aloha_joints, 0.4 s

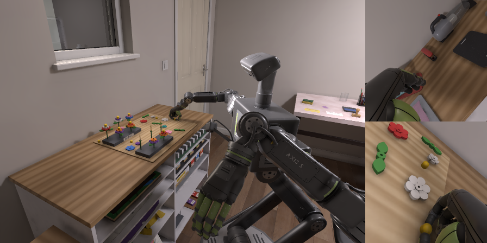R joints 116 107 -119 93 63 -54 33, 351 -658 3, 0 0 -100, 79 -61 0, 3, tips 18 34 105, 18 60 107, 6 44 67, -10 40 59, -21 40 54. L joints 83 93 -45 124 76 -107 62, 334 454 237, 0 0 -100, -77 -64 0, 96, tips 15 12 123, 21 -106 124, 4 -106 125, -13 -107 122, -28 -104 102. Torso joints 363. Base. Camera 449 826 637, -10 -91 -40, -99 10 1
[1.449, 1.627, -0.781, 2.168, 1.329, -1.871, 1.076, 1.00, 0.015, 0.012, 0.123, 0.021, -0.106, 0.124, 0.004, -0.106, 0.125, -0.013, -0.107, 0.122, -0.028, -0.104, 0.102, 2.018, 1.862, -2.074, 1.625, 1.108, -0.940, 0.581, 0.03, 0.018, 0.034, 0.105, 0.018, 0.060, 0.107, 0.006, 0.044, 0.067, -0.010, 0.040, 0.059, -0.021, 0.040, 0.054, 0.363, 0.000, 0.000, 0.000]

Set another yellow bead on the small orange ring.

[1.449, 1.627, -0.781, 2.168, 1.329, -1.870, 1.076, 1.00, 0.015, 0.012, 0.123, 0.021, -0.106, 0.124, 0.004, -0.106, 0.125, -0.013, -0.107, 0.122, -0.028, -0.104, 0.102, 2.017, 1.860, -2.018, 1.666, 1.104, -1.010, 0.596, 0.00, 0.019, 0.038, 0.104, 0.019, 0.054, 0.105, 0.006, 0.044, 0.063, -0.010, 0.041, 0.057, -0.021, 0.041, 0.051, 0.363, 0.000, 0.000, 0.000]
